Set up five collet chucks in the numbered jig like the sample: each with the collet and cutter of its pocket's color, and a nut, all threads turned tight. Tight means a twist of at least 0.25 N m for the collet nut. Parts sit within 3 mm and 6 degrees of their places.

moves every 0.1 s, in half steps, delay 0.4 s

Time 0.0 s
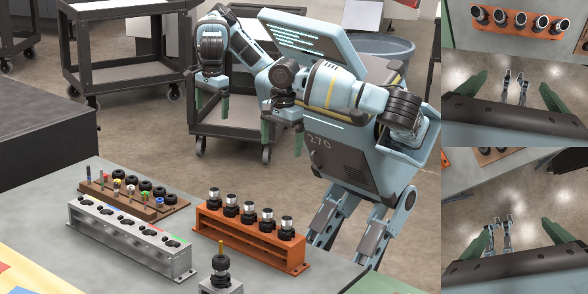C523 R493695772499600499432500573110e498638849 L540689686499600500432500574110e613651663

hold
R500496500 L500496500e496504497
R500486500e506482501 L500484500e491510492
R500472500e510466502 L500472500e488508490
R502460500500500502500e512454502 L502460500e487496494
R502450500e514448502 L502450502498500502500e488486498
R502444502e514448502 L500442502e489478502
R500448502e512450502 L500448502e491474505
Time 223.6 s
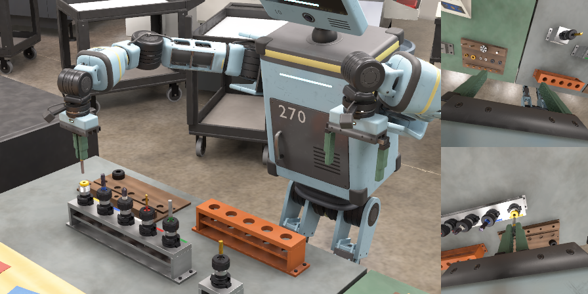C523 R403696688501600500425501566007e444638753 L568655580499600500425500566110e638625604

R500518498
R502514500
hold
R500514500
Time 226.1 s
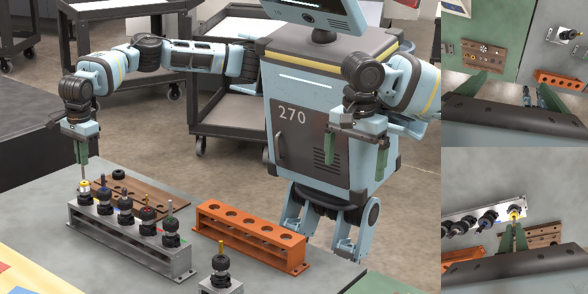C523 R403701688501600500425501566007e443640753 L568655580499600500425500566110e638625603

hold
hold
R500508500
R500516500
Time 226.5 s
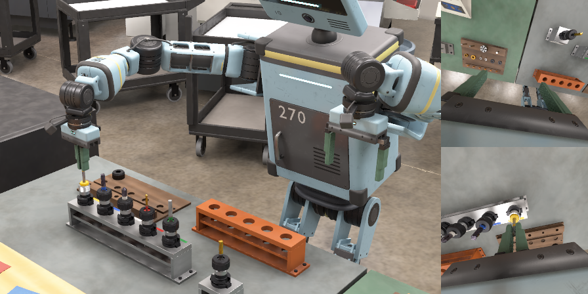C523 R403704688501600500425501566007e443642753 L568655580499600500425500566110e638625603

R500522500
R500524500
R500522500
R500518500500500500523
R500510500
hold
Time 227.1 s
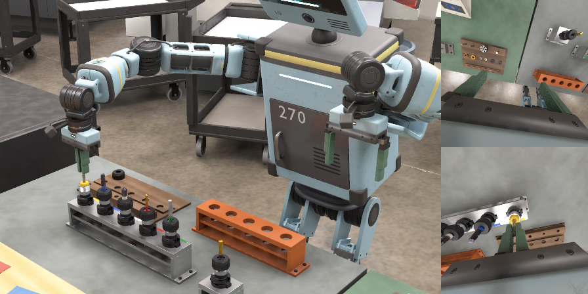C523 R403707688501600500425501566007e443643753 L568655580499600500425500566110e638625603

R500500500
hold
hold
hold
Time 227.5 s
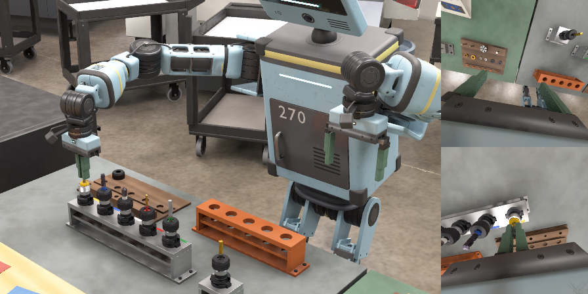C523 R403711688501600500425501566007e443645753 L568655580499600500425500566110e638625603

hold
hold
hold
R512498514e499488520
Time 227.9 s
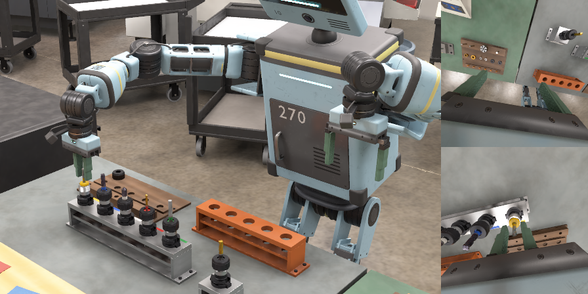C523 R403711688501600500425501566030e443645753 L568655580499600500425500566110e638625603

R525494531500498500500
R535496555500496500500
R539504576500492500523
R532516593500484500500
R521528599500476500500
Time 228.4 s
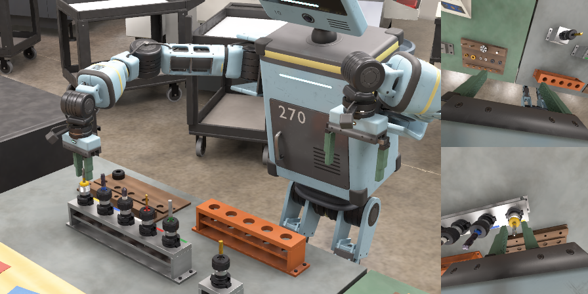C523 R404711689501600500425501566030e443644754 L568655580500600500425499566110e638626603

R513538600500472498500e517516590
R507542601500470498500e522516585
R505540600500470500500
R505544600500472498500
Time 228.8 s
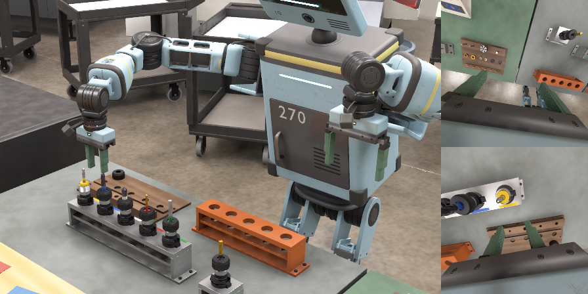C523 R411712704500600500421500561051e443643773 L568655581499600500425499566110e638625603

R505542600500472498500
R503542600500470500500
R505542598500470500500
R505544596500472500500
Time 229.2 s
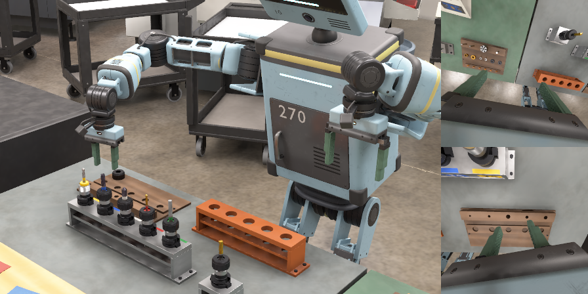C523 R413720726500600499409500542053e447647793 L568655580499600500425499566110e638625604

R504542592500472500500
R502542584500476500500
R502538559500482500500
R502528533500490500500
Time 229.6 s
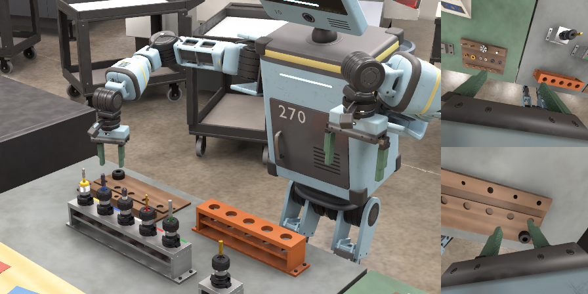C523 R414730748500600499402500521053e455652809 L568655580499600500425499566110e638625604

R502516514502496500500
hold
hold
hold
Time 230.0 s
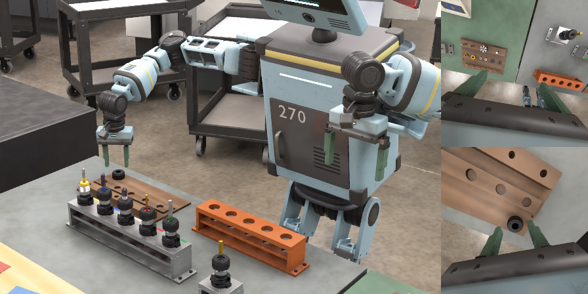C523 R414738765500600499400500504053e462654818 L568655581499600500425499566110e638625604

hold
R498510502
R500520502
R500526502
R500526500
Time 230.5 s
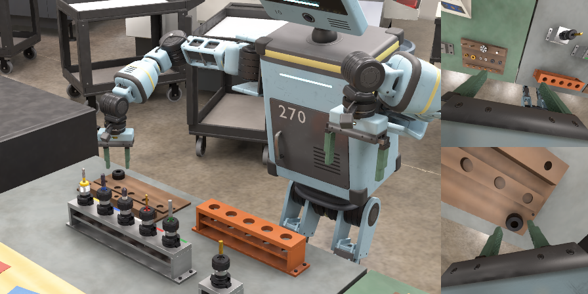C523 R415741766500600500400500502053e462654818 L568655580499600500425500566110e638625604

R500526500
R502522500
R500512500
hold
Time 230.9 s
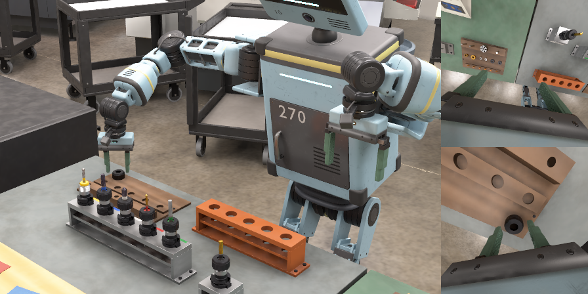C523 R414745767500600500400500502053e461655817 L568655580499600500425500566110e638625604

R500500498
R500500498498500500460
R500500500498500500460
R500500502500500500460
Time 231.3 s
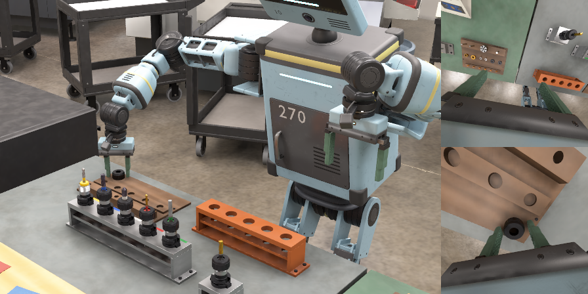C523 R414748767500600500400500502053e460655815 L568655580499600500425500566110e638625604

hold
hold
hold
R500500500500500500460
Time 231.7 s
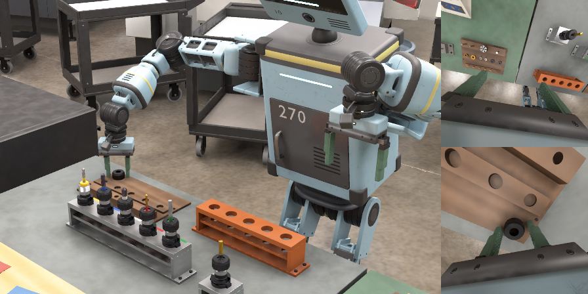C523 R414749767500600499400500502053e460655815 L568655580499600500425500566110e638625604

R500500500500500500490
R500496500500500500490
R500482498500500500490
R499464494500498500500
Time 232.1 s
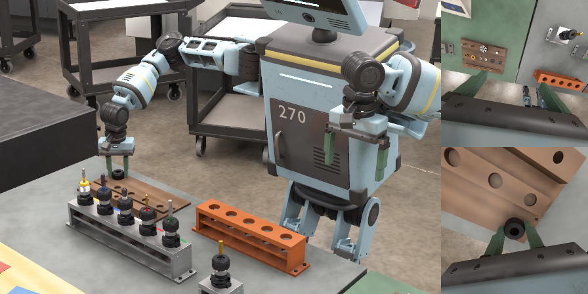C523 R414749767500600499400500502041e460655815 L568655580499600500425500566110e638625604

R496448475500488500500
R492440452500478500500
R488438431500470500500
R486440420500464500500
R487442414502462500500
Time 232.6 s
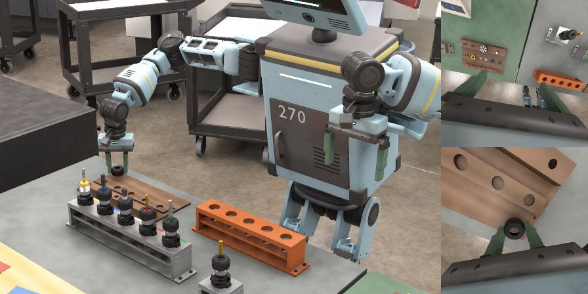C523 R414743766500600499400500501041e461654816 L568655581499600500425500566110e638625604

R487442414502462500500
R488442417500462500500
R488444417500462500500e470478442
R486444416500462500500
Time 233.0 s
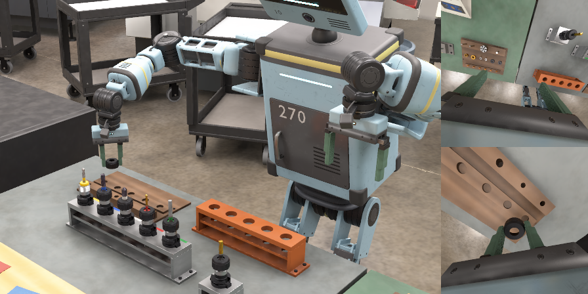C523 R412730751500600499403500477041e457653811 L568655580500600500425500566110e638625604

R484442416500462500500
R487442414500462500500
R488444417500462500500
R488444417500462500500
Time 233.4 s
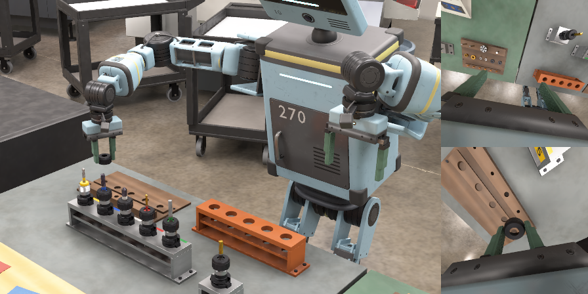C523 R409718733500600500413499450041e450650799 L568655581500600500425500566110e638625603

R486444416500462500500e488470419
R486446416500462500500
R486448416500462500500
R489462423500464500500
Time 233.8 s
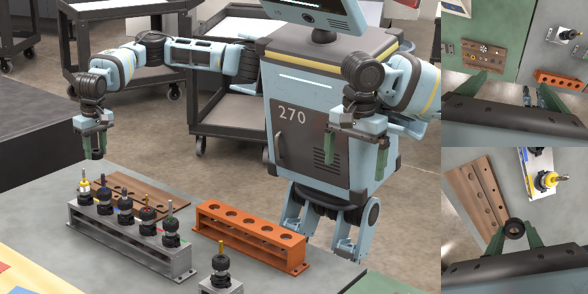C523 R407706715500600500431500428041e445645784 L568655581499600500425500566110e638625603

R490476431500470500500
R492500454500480500500
R496516475500488502500
R497516493
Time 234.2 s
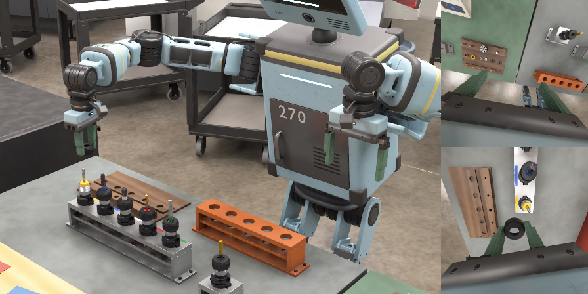C523 R404694697500600500454500411041e443640765 L568655580500600500425500566110e638625604

hold
R500500500
hold
R500500498500500498500
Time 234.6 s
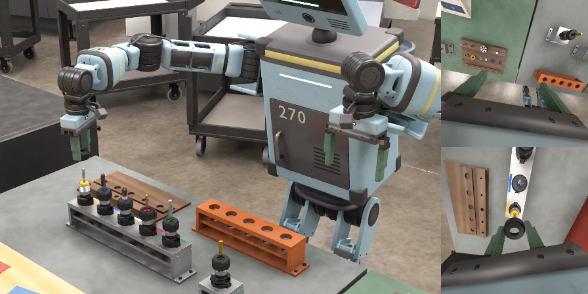C523 R403695688500600500467500406041e443640753 L568655580500600500425500566110e638625603

hold
hold
hold
R500514502
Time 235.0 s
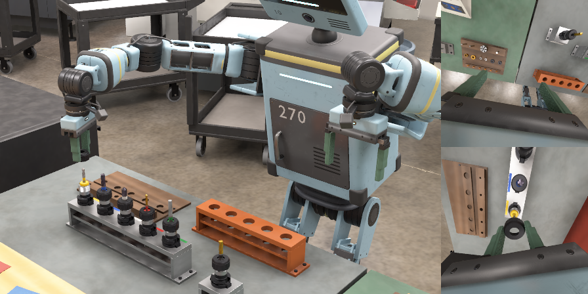C523 R403695688500600500467500406041e443640753 L568655580499600500425500566110e638625604

R500530502
R500544500
R500550500e498514500
R500552500
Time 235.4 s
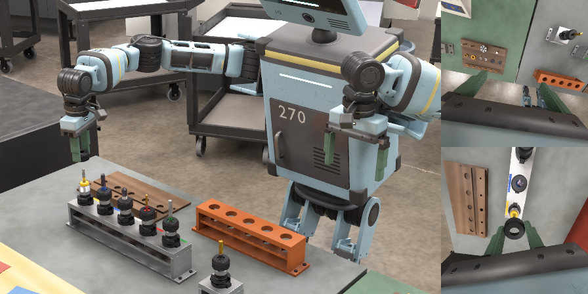C523 R403695688501600500467500406041e443640753 L568655580499600500425500566110e638625603

R500550500
R500542500
R502536500
R502528500
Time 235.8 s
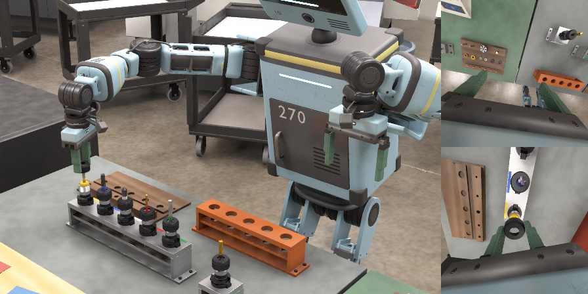C523 R402705688501600500467500406041e443643753 L568655580500600500425500566110e638625603

R500522500498504500500
R500512500498532500500
R500504500500562500500
R500500500502576500500e501494494
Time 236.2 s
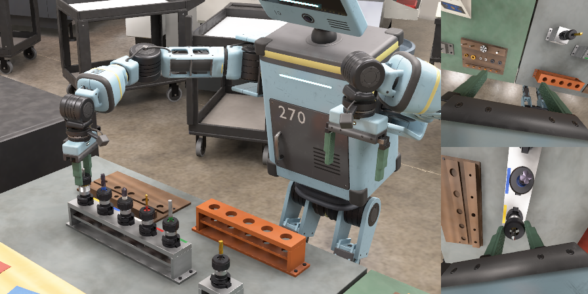C523 R403714688500600500467500406041e443648752 L568655581499600500425500566110e638625603

R500500500502578500500
R500500500502578500500
R500500500500572500500
R500500500500546500500e501494496
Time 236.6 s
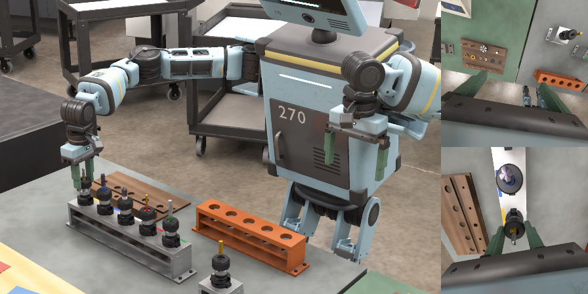C523 R402716688500600499440500420041e443649753 L568655581499600500425500566110e638625603

hold
hold
hold
R500502498500500500510
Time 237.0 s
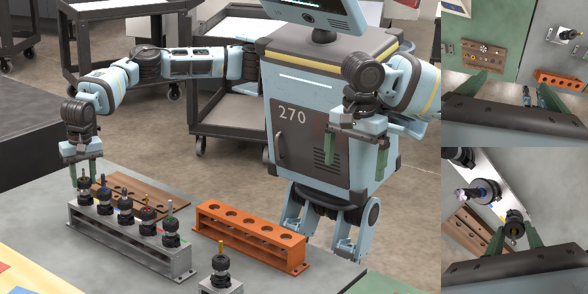C523 R403716688500600499408500462041e443649753 L568655581500600500425500566110e638625603

hold
hold
hold
hold
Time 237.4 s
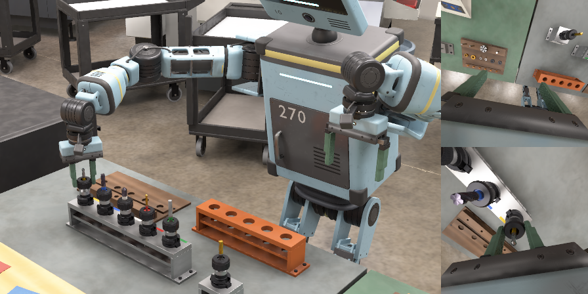C523 R403716688500600499407500464041e443648752 L568655580500600500425500566110e638625604

R496504499
R493508493
R498506477
R503502462
R493500456
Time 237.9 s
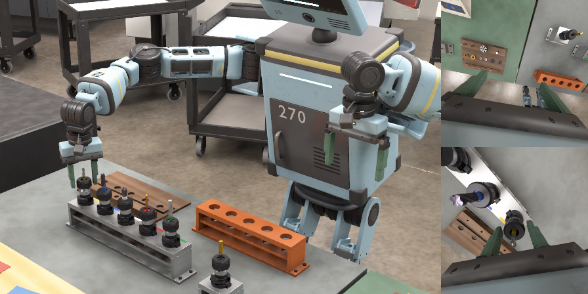C523 R403716688500600499407500464051e443648752 L568655580499600500425500566110e638625604

R477500459
R460500473
R454500486
R459500505
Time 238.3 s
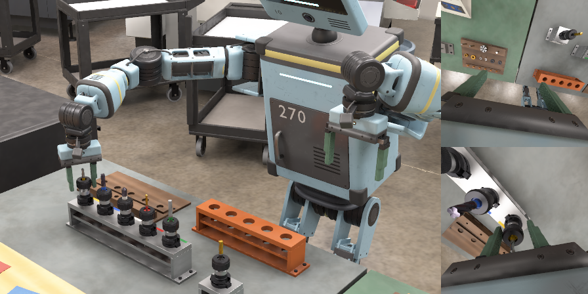C523 R402718684501600499407501464052e444649747 L568655581499600500425500566110e638625604

R466500522
R471500538
R478502547
R489502551502500500500
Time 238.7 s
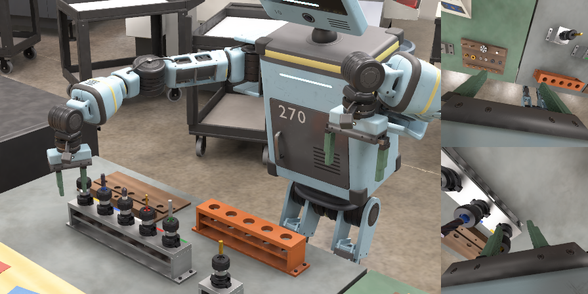C523 R395717678501600499407501465051e448653733 L568655580500600500425500566110e638625604

R504500547
R523502541e479478575
R540502529
R551502513
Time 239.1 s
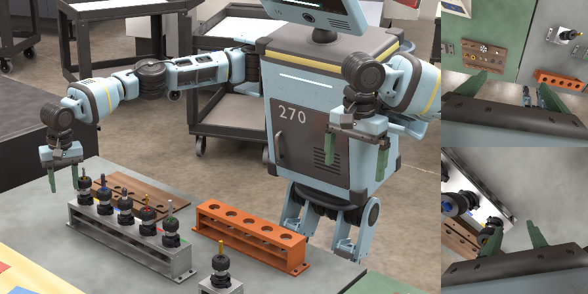C523 R389717683501600499406500465051e448654734 L568655580499600500425499566110e638625604

R550500495
R543500475
R532500457
R521500451
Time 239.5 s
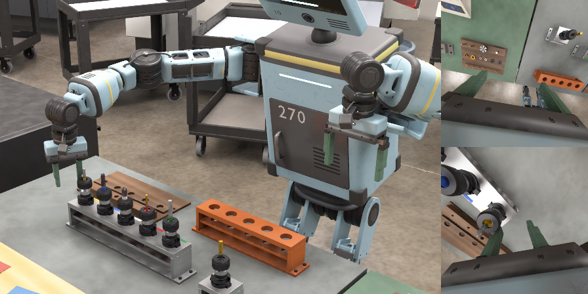C523 R392718692500600500406500465051e443650749 L568655581500600500425500566110e638626603

R511500451
R494500454
R476500461
R462500473
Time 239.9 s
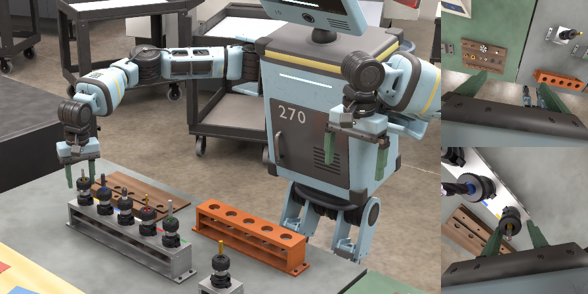C523 R401718689500600500407500464052e443649751 L568655581499600500425500566110e638625603

R456500486
R459500505
R464500520
R469500537
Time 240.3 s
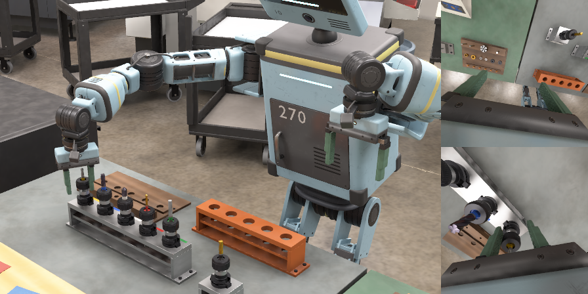C523 R400717679501600500406501465052e445651740 L569655581499600500425500566110e638625603

R478502547
R491502551e479484559
R505502550
R523502541
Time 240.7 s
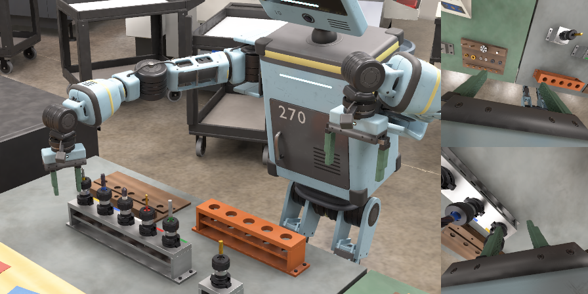C523 R392717679501600499406501465051e449654730 L569655580499600500425499566110e638625603

R540502527
R549502511
R550502495
R543500475
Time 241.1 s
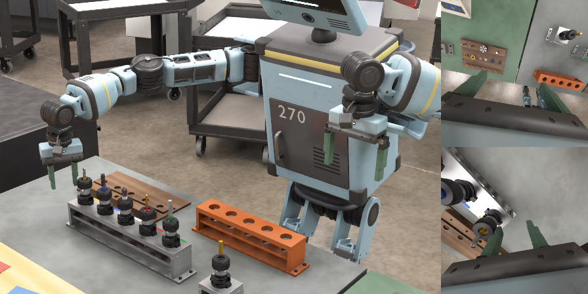C523 R389717688500600499406500465050e445652741 L568654580499600500425499566110e638625604

R534500457
R523500451
R511500451
R494500454
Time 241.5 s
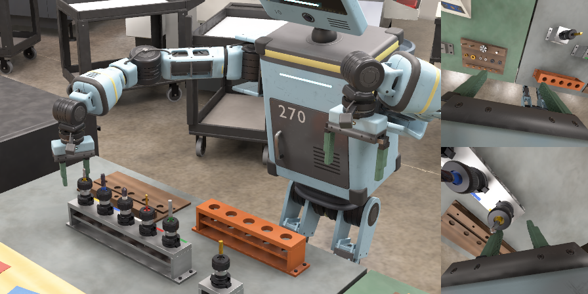C523 R397718693500600500406500465051e443649753 L568655581499600500425500566110e638625604

R476500461
R462500473
R456500486
R459500505
